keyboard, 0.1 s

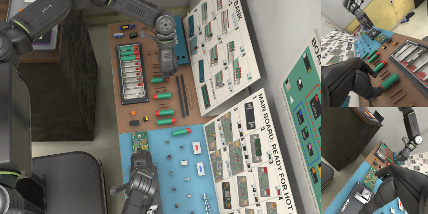R -57 1205 311, 0 100 0, -7 0 100, 81, tips 13 -10 103, 18 89 104, 3 90 105, -11 90 102, -24 88 86. L 26 1233 671, -1 100 0, -13 0 99, 15, tips 12 -20 104, 12 -59 105, 5 -36 63, -9 -34 55, -18 -33 50. Base. Camera 2140, 1 92 40, 100 -1 0

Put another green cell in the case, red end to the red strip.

L> f1 x1
